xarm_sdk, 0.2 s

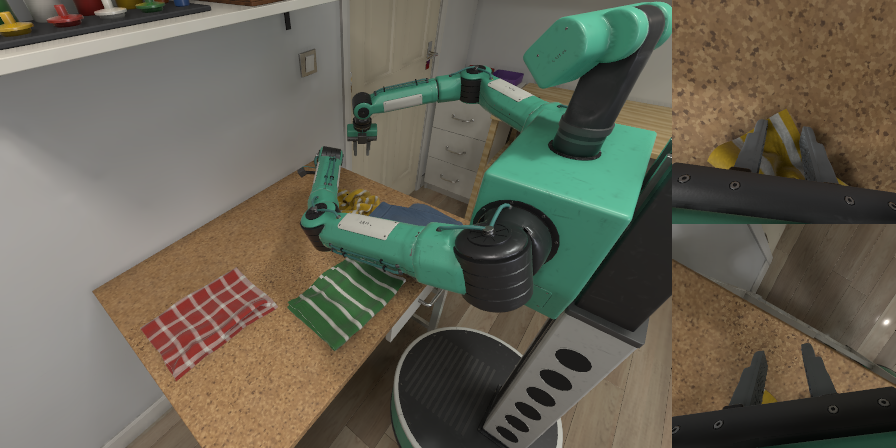R 731 -279 904, 13 -16 -98, -78 -62 0, 37. L 721 -24 795, 16 12 -98, 58 -82 -1, 35. Base. Camera 24 658 1555, 51 -55 -66, -76 -65 -4
right.set_servo_cartesian([730.8, -278.8, 904.0, -179.8, -11.9, -51.5])
right.set_gripper_position(285)
left.set_servo_cartesian([721.0, -23.7, 795.2, -179.5, -11.7, 35.2])
left.set_gripper_position(269)
base.move(0.0, 0.0, 0.0)

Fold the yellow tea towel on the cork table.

right.set_servo_cartesian([731.3, -279.0, 903.5, -179.9, -12.0, -51.5])
left.set_servo_cartesian([728.5, -14.7, 791.1, -179.4, -11.7, 35.7])
left.set_gripper_position(274)
base.move(0.1, 0.0, 0.0)
